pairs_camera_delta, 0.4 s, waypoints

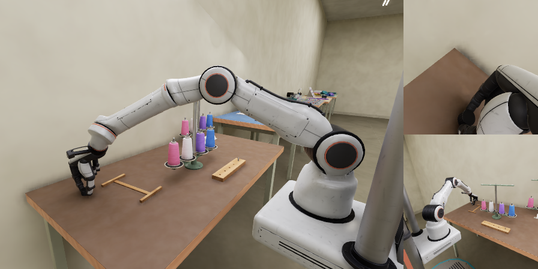R -460 216 806, -3 96 27, -86 -16 48, 11, tips 21 44 176, 22 91 178, 9 62 102, -14 57 91, -30 56 82. Base. Camera 458, 3 -96 -27

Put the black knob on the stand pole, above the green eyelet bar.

position x=+1 y=-5 z=+0 rotation rx=+0.0 ry=-0.5 rz=-0.2 grip=-11 thumb thumb_x=+2 thumb_y=+18 thumb_z=-5 index index_x=+2 index_y=-18 index_z=-5 middle middle_x=+0 middle_y=+0 middle_z=-7 ring ring_x=+0 ring_y=+0 ring_z=-6 little little_x=+1 little_y=+1 little_z=-5 | base forward=+0 left=+0 turn_left=+0.0
